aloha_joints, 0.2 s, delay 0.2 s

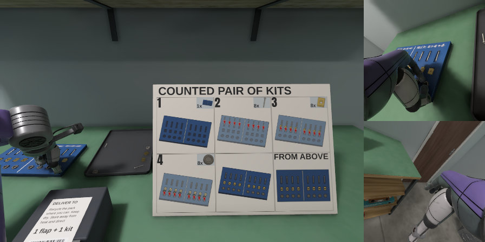R joints -52 63 134 130 106 -79 19, 332 -398 239, 18 0 -98, 98 0 18, 96, tips 15 -12 123, 21 106 124, 4 106 125, -13 107 122. L joints 106 132 -87 127 53 -72 97, 209 609 11, 0 3 -100, -1 -100 -3, 2, tips 17 -34 106, 18 -58 108, 7 -43 67, -10 -42 60. Torso joints 257. Base. Head 45 27. Camera 194 65 369, 63 63 -45, 71 -71 0
[1.853, 2.299, -1.521, 2.211, 0.923, -1.259, 1.692, 0.02, 0.017, -0.034, 0.106, 0.018, -0.058, 0.108, 0.007, -0.043, 0.067, -0.010, -0.042, 0.060, -0.912, 1.095, 2.339, 2.271, 1.849, -1.374, 0.330, 1.00, 0.015, -0.012, 0.123, 0.021, 0.106, 0.124, 0.004, 0.106, 0.125, -0.013, 0.107, 0.122, 0.257, 0.000, 0.000, 0.000, 0.787, 0.463]

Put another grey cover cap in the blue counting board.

[1.853, 2.299, -1.522, 2.211, 0.922, -1.260, 1.693, 0.05, 0.017, -0.031, 0.106, 0.018, -0.060, 0.108, 0.007, -0.044, 0.068, -0.010, -0.042, 0.059, -0.912, 1.095, 2.339, 2.271, 1.849, -1.374, 0.330, 1.00, 0.015, -0.012, 0.123, 0.021, 0.106, 0.124, 0.004, 0.106, 0.125, -0.013, 0.107, 0.122, 0.257, 0.000, 0.000, 0.000, 0.787, 0.463]
